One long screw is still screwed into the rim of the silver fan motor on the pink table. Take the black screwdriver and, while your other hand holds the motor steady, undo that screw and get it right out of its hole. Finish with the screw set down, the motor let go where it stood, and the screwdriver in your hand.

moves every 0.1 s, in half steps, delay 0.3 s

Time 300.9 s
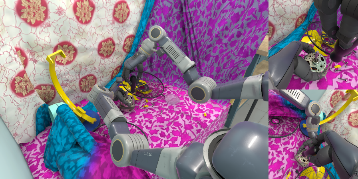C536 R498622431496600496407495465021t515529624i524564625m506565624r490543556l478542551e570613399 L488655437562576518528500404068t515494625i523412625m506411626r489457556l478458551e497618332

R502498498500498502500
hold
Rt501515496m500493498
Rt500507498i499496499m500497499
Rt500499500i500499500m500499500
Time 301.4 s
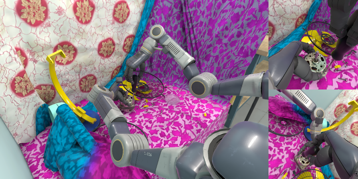C536 R500622432491599492414488450021t515529624i524564625m506565624r490543556l478542551e571610403 L488655437562576518528500404068t515494625i523412625m506411626r489457556l478458551e497619332

Rt500498500i500502500m500502500
Rt500498500i500503500m500503500
Rt500497500i500504500m500504500
Rt500493500i500509500m500508500r500499502l500499501
Rt500490500i500511500m500509500r501496503l500500503
Rr500499505l500499504
Rr500499503l501497504
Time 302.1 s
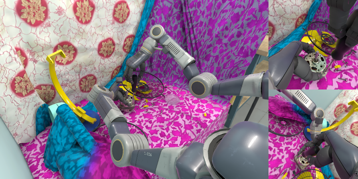C536 R500622432491599492414488450026t515526624i524567625m506568625r490543556l478542551e571610403 L488655437562576518528500404068t515494625i523412625m506411626r489457556l478458551e497619332

Rr500501505l501498505
Rr500499505
Rr500499505
Rr500500502l500500502
Rr500500501
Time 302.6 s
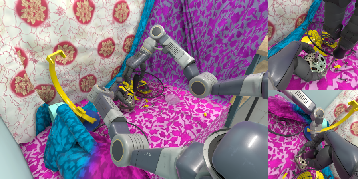C536 R500622432491599492414488450046t515516624i524578625m506577625r490541561l478539556e571610403 L488655437562576518528500404068t515494625i523412625m506411626r489457556l478458551e497619332

hold
hold
R508500504500506498500
R511502511498514498500
R513502513496534498500
R513502511492556498500e505544474
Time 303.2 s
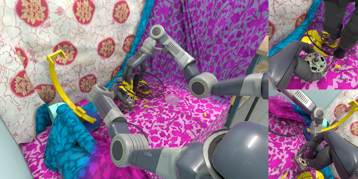C536 R500622433491599492414488451046t515516624i524578625m506577625r490540566l478539560e571610403 L488655437562576518528500404068t515494625i523412625m506411626r489457556l478458551e497619332

R510500505488580495500
R504500500486598493500
R500498498484604493500
R500498498484604491500
R502498500483604489500
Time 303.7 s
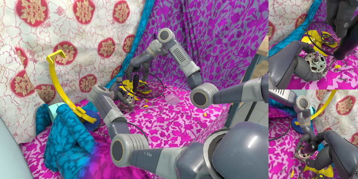C536 R503623436490599490401490502046t515516624i524578625m506577625r490540566l478539560e572619397 L488655437562576518528500404068t515494625i523412625m506411626r489457556l478458551e496619332

R502500498483604489500
R500498498483604489500
R500498498481602487500
R500498500483586489500
R502498500488566491500
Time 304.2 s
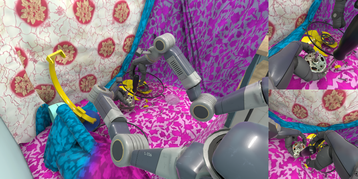C536 R503623436486598486448505585046t515516624i524578625m506577625r490540566l478539560e570625386 L488655437562576518528500404068t515494625i523412625m506411626r489457556l478458551e497619333

R502500498492538494500
hold
R502498498
hold
hold
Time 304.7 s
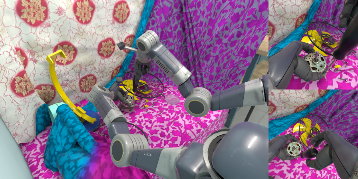C536 R502623436484597483508518598046t515516624i524578625m506577625r490540566l478539560e561616383 L488655437562576518528500404068t515494625i523412625m506411626r489457556l478458551e497619333

hold
hold
hold
hold
hold
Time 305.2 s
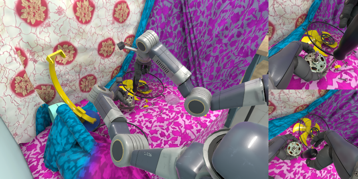C536 R503623436484597483507518598046t515516624i524578625m506577625r490540566l478539560e561615383 L488655437562576518528500404068t515494625i523412625m506411626r489457556l478458551e497619332

R499498490508500498500
R497496482512500497500
R497496486508500496500
hold
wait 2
Rt500508500i500492500m500493500
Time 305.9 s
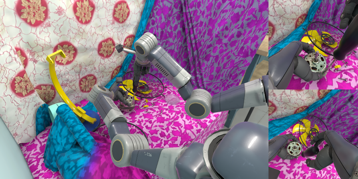C536 R502623433486598489507512599046t515516624i524578625m506577625r490540566l478539560e561617382 L488655437562576518528500404068t515494625i523412625m506411626r489457556l478458551e497619333

Rt500511500i500488500m500489500
Rt500511500i500488500m500489500
Rt500508500i500495500m500496500
Rt500502500i500496500m500496500
Rt501504499i499496499
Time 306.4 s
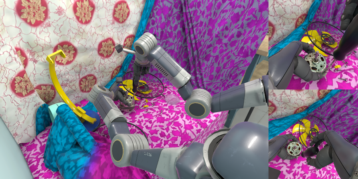C536 R502623434486598489507512599031t515524624i524569625m506569625r490540566l478539560e561617382 L488655437562576518528500404068t515494625i523412625m506411626r489457556l478458551e497619333

Rt502518494i498488496m500491496r500500498l501500498
Rt504532487i497483494m500486493r500500497
Rm500487494l501501497
Rt504530489i498483495m499487495r500500497l501501497
Rt503528489r500500497
Rt503526490i498484495m499488495l500500498
Rt502522493i498487496m500490497r500500497l500500498
